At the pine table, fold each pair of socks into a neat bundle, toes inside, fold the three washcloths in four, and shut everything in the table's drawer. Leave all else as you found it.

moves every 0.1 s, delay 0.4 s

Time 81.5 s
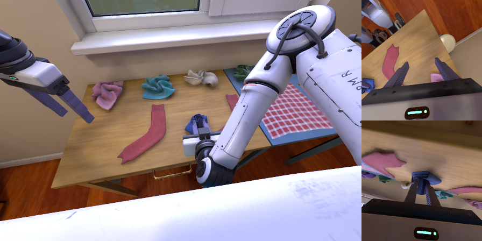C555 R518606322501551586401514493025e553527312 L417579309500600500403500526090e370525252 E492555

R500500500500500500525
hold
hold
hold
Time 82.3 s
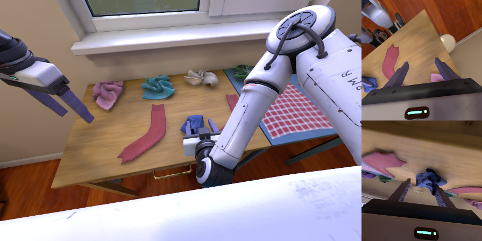C555 R518606322501551586401514493075e553527312 L417579309500600500403500526090e370525252 E492555

R501497499496501499500
R501493497491501499500
R501489496489500500500
R501487496489500500500
R501487497489500500500
R501488497488500500500
R501490497487501500500
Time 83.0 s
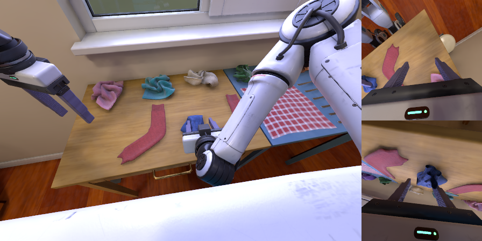C555 R518604321503559581401514493075e557523312 L417579309500600500403500526090e370525252 E492555

R500492497486502501500
R500494498486503502500
R501495499485504502500
R501495499485505502500
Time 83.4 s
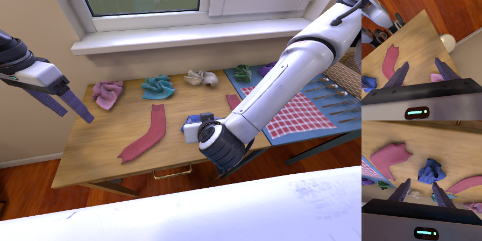C555 R519599320503572569401512491075e569512309 L417579309500600500403500526090e370525252 E492555

R500495500485505502500
R500495501485504502500
R500496501486504502500
R499497501486504502500
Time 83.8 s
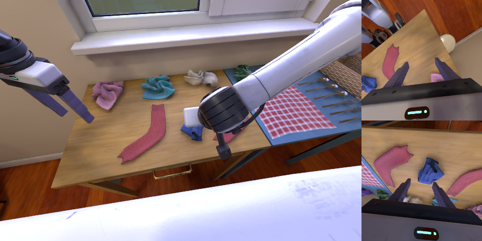C555 R519596319504586551400508494075e581507305 L417579309500600500403500526090e370525252 E492555

R499497502486504502500
R499497502487504502500
R500498503488504502500
R499499503489503502500
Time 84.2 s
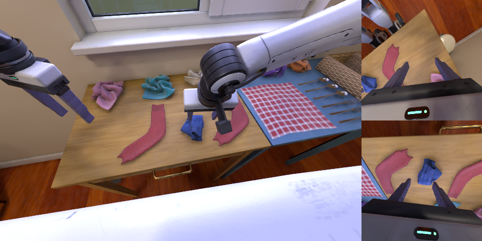C555 R519594319504595531400504499075e587507302 L417579309500600500403500526090e370525252 E492555

R499500504490503501500
R499500504491503501500
R499500503493502501500
R500500501496501501500
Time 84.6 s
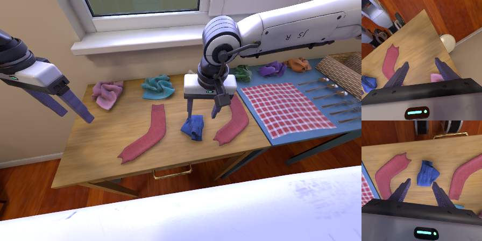C555 R518593320502599511400501505075e590510302 L417579309500600500403500526090e370525252 E492555

hold
R500500500
hold
R499501501500499500479
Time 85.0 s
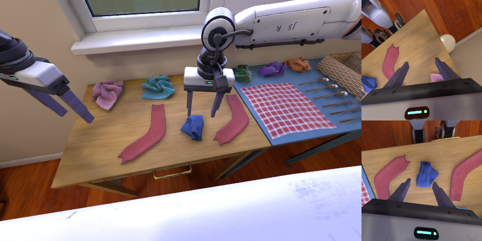C555 R518593322500600498400500508075e589513303 L417579309500600500403500526090e370525252 E492555

R498504505501498499500e494498502
R496508510502496499460e493500503
R495512511502494500460e493505504
R496515509501493500460e495507504
R498517505501495500474
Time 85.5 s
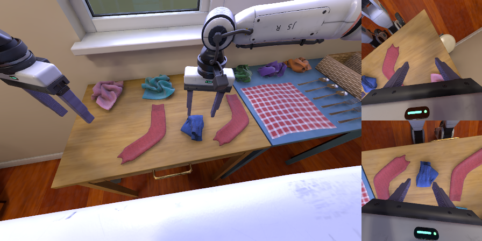C555 R518593322500600498400500508075e589513304 L417579309500600500403500526090e370525252 E492555

R499518502
R500517500
R500514500
R500509499
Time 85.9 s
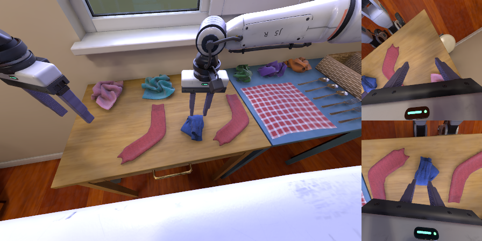C555 R516598326501600500400501500035e586514305 L417579309500600500403500526090e370525252 E492555

hold
hold
hold
hold
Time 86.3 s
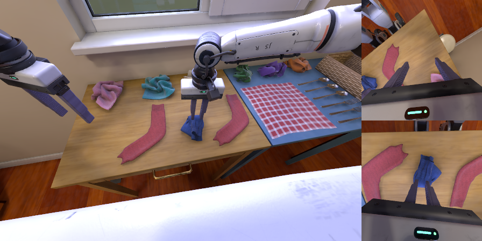C555 R516605326501600500400501498024e585518306 L417579309500600500403500526090e370525252 E492555

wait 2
R500501500
R500503500
R500505500
R500505500
R500505500
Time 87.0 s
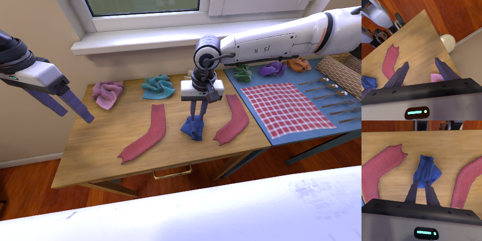C555 R516606326501600501400501498024e585518307 L417579309500600500403500526090e370525252 E492555

R500505500
R500505500
R500505500
R500506500
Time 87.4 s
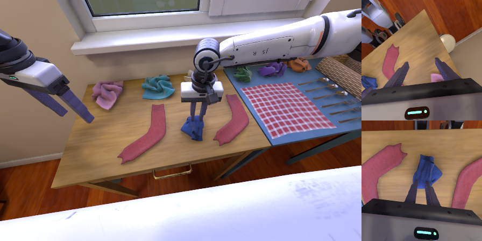C555 R516608326500600501400501498024e585519307 L417579309500600500403500526090e370525252 E492555

R500506500499500500500
R500506500
R500500500500500500500
hold
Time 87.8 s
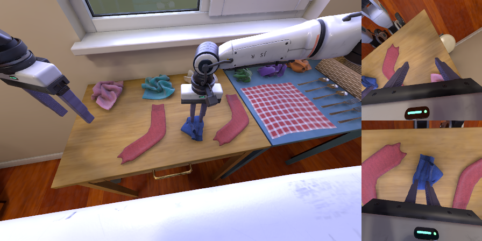C555 R516609326500600501400501498024e585520307 L417579309500600500403500526090e370525252 E492555

hold
hold
hold
hold
